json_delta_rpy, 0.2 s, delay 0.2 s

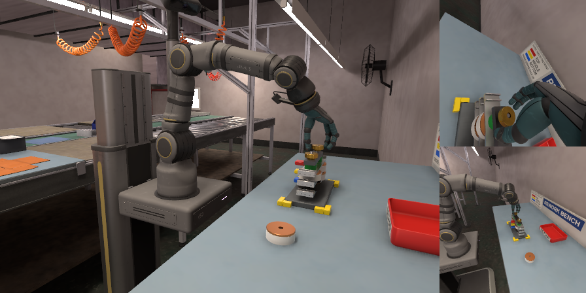R 484 66 123, 0 0 -100, 71 71 0, 45, tips 13 9 104, 17 67 105, 4 68 105. Base. Camera 582 -698 258, -45 87 -19, 89 46 0

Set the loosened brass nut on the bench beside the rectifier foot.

{"arm": {"grip": 0.46, "thumb": {"thumb_x": 0.1, "thumb_y": 4.6, "thumb_z": 0.0}, "index": {"index_x": 0.0, "index_y": -5.0, "index_z": 0.0}, "middle": {"middle_x": 0.0, "middle_y": -5.1, "middle_z": 0.0}}}
